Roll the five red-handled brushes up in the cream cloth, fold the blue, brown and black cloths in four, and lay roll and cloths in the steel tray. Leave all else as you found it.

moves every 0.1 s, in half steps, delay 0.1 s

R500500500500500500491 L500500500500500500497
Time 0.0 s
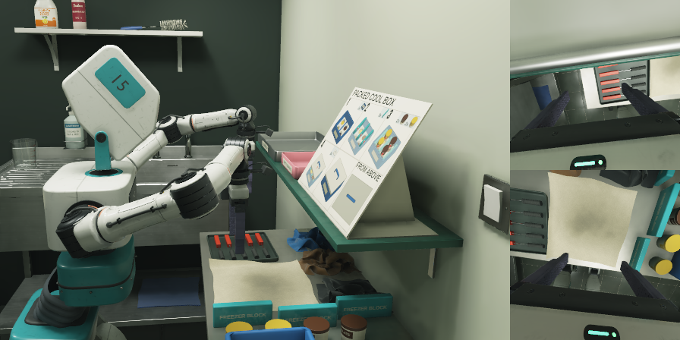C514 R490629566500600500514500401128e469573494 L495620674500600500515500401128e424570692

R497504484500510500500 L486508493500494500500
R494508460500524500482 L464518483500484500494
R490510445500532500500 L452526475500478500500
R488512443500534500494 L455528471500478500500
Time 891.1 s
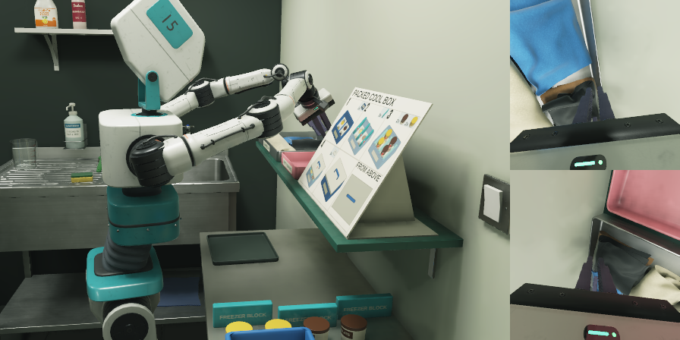C514 R566568664544572554419558489014e508542562 L564569685559580488581442510014e453538698

R473462496501500494500 L473462498501500494500
R469460496501500496500 L469458496501500494500e465480518
R465458497501500496500 L464458495501500496500e464478516
R465462497501500494500 L466462495501500496500
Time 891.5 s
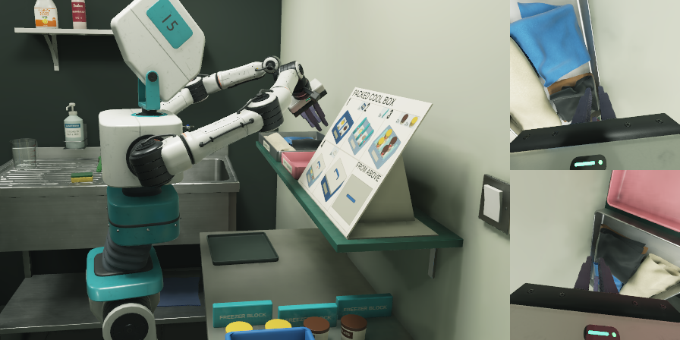C514 R560560664547569554421561490017e507537559 L558561684562577489578438510017e447534702

R471468496499500494500 L471468496499500494500
R481480498499500496500 L481478498499500496500
R492490500 L492492500
hold
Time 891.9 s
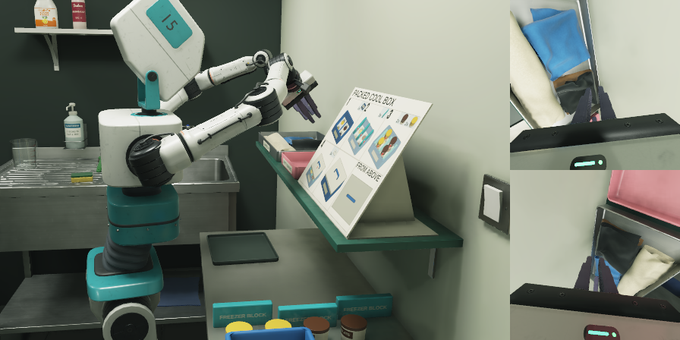C514 R554554663550567554424564490017e506532556 L553555684565575489576436510017e441532705

hold
hold
R492496489500500498505 L498498500510510498497
R487492476501502496511 L494498501520518498500
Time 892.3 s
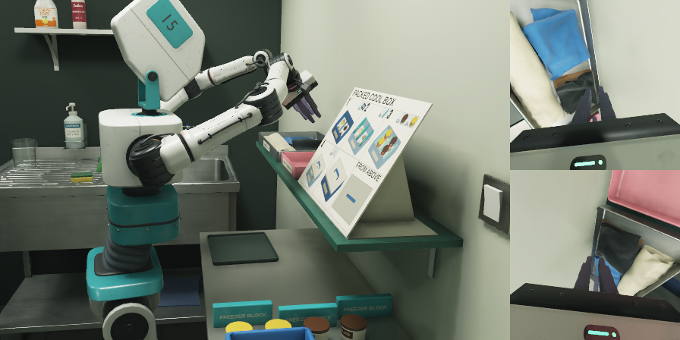C514 R554554663550567554424564490017e506532556 L553555684565575489576436509017e441532705

R482486465501504496500 L492496500524522497500
R481484459501502496511 L490494500524522497500
R479484457499502496500 L490494502524520499500
R476484456499502496506 L490494500524520499500
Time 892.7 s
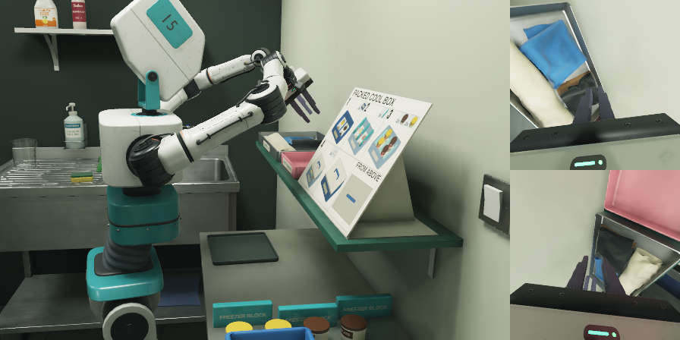C514 R551551655554565554426567492034e508530548 L551554684565576492574435485014e440532705

R476482456499504496500 L491494498524522499500
R476484456499504496506 L492494502524522497497
R477486460499502496500 L494496501522522497497
R480488463501502496504 L496498501522520497500
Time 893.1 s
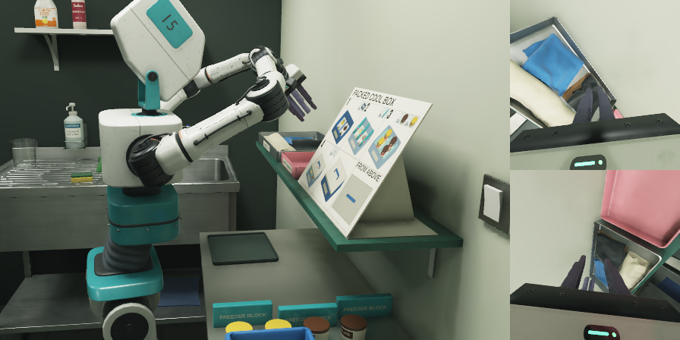C514 R545547645557563553429570494046e508527539 L549553684565576496569439461014e439531705

R482492465 L498502498524520499500
R483494467500502498503 L499504496524522499500
R484494471 L502506491524522497500
R484494471500502498504 L502510491524522497500
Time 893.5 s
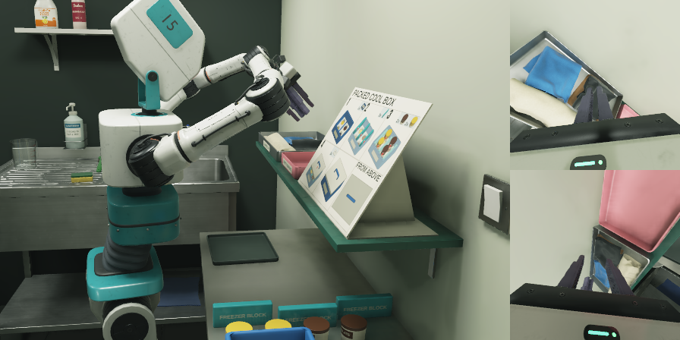C514 R542545638560561552430572495053e508525531 L549553683565576499560447441011e438531706

R484494471500504498500 L502514489524522499500
R484494471500504498504 L503516485524520499503e500496498
R484494471 L503518483524520497500e498496498
R486496470500502498504 L503518483524522497500
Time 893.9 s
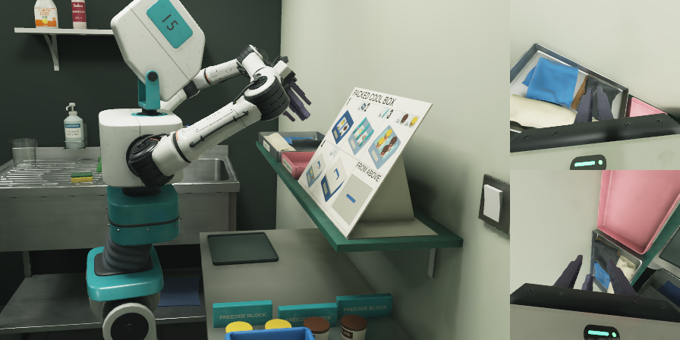C514 R538544631562560551432573497061e507524526 L549556680567575502549459423011e439531706

R484496473e491490477 L503518483524522499500
R484496475500502498504 L504520481524522499494
R487496476500502498500 L504520481524522497500
R489496476500502498504 L502520481524522497500
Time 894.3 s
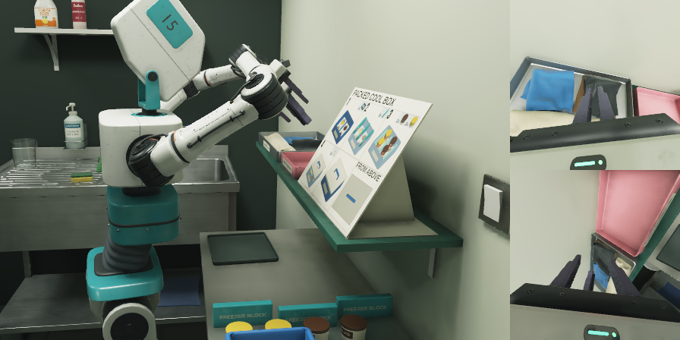C514 R534543625563559550433574498069e506523520 L550561676568573505532476408006e439531705

R487496478499502496500 L503520483524522497500
R488496480499502496504 L503518483524522499500
R490496484500502498500 L503516485524522499500
R493498485500502498504 L503514485524522497500
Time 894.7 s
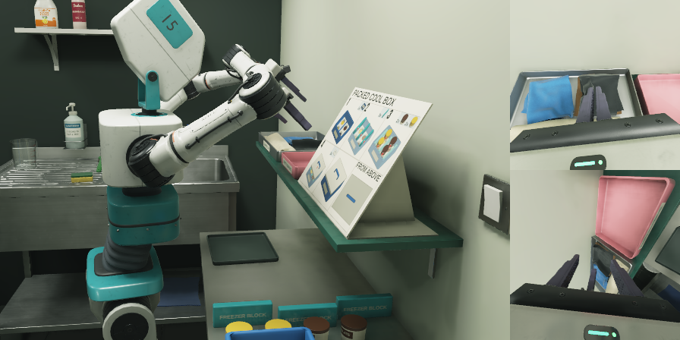C514 R532542621565557549435576499077e505522517 L551564673570571506518491402006e440532705

R493498487500502498500 L502512489524520497503
R494498489500502498500 L501508494522520497503
L501504496514512499503
hold
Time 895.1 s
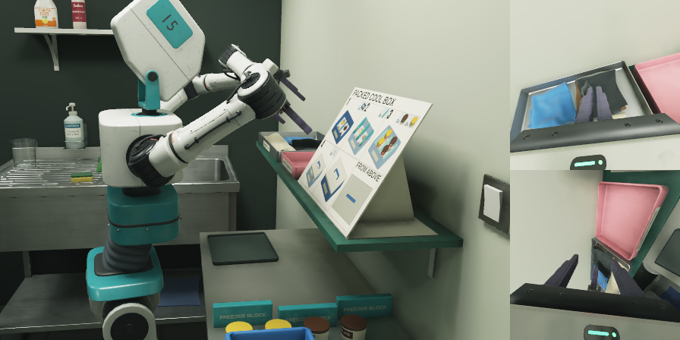C514 R531542618567556548436577500081e504522515 L551567671572569507503508400009e440532706

hold
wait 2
L500500500500500500503
L500500500500502500503
L500500500500502500503
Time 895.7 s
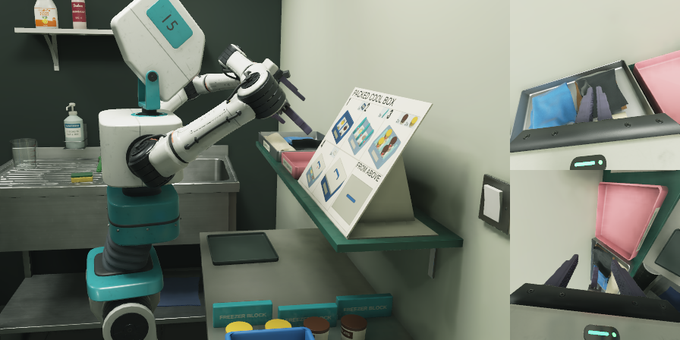C514 R531542618567556548436577500081e504522515 L551567670572569508502509400009e440532705

L500500500500500500503
L502502500500498500504
L512512498
L522526495
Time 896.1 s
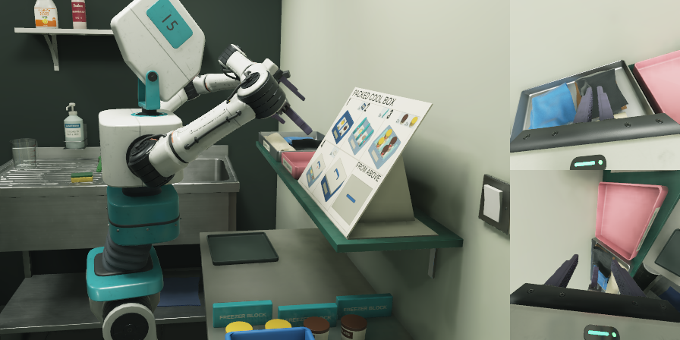C514 R531542618567556548436577500081e504522515 L552568670572569508502509400013e441532705

L527532494
L527530494
L520524498500502500497
L510520500
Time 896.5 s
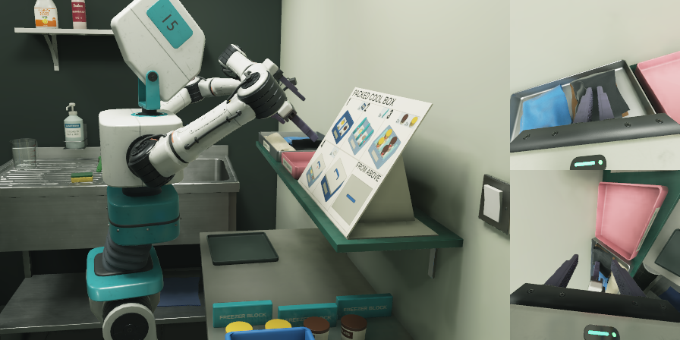C514 R531542618567557548436577500081e504522515 L557573669572569508502509400013e444534704

L506516501
L508516500
L508516500
L506516501500500500507e504500497
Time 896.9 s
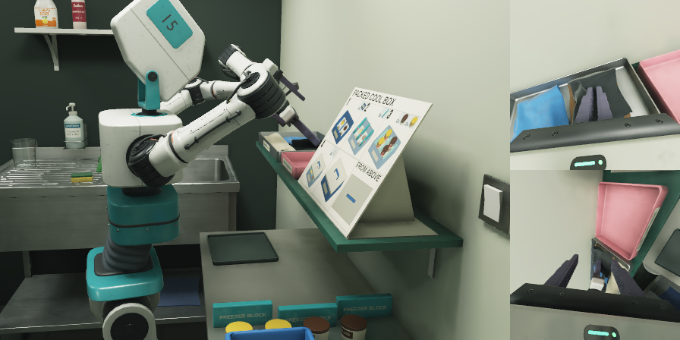C514 R531542618567556548436577499081e504522515 L559577670572569507502509400009e446536704

L503510504
L502502508500498500514
L500500510
L500500508500500500507
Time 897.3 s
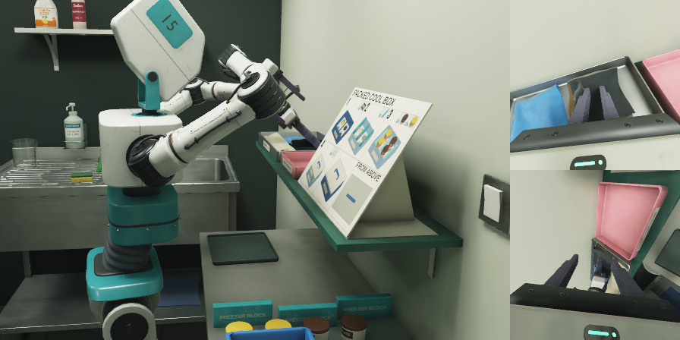C514 R531542618567556548436577499081e504522515 L560579671572569508502509400023e446536703

L500498508
L500498508500500500508
L500498508
L500500510500500500507
